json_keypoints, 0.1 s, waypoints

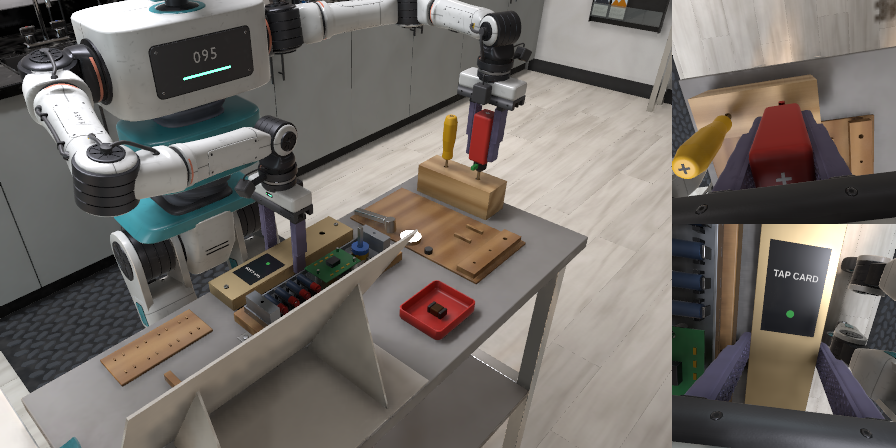R 331 14 20, 0 0 -100, -100 -7 0, 74. L 447 463 138, -2 0 -100, 100 7 -2, 42. Base. Camera 1088 -489 696, -64 53 -55, 65 76 -2
{"right": {"points": [330.6, 14.4, 139.9, 377.6, 17.2, 20.0, 284.0, 10.9, 19.9]}, "left": {"points": [449.1, 462.9, 258.5, 477.8, 465.4, 137.9, 416.1, 461.1, 139.0]}, "base": [0.0, 0.0, 0.000]}

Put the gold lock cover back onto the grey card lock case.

{"right": {"points": [338.5, 15.5, 189.7, 380.3, 18.1, 69.7, 296.7, 12.3, 69.7]}, "left": {"points": [449.1, 462.7, 258.9, 473.1, 464.8, 138.6, 421.4, 461.2, 139.3]}, "base": [-0.7, 0.0, 0.000]}
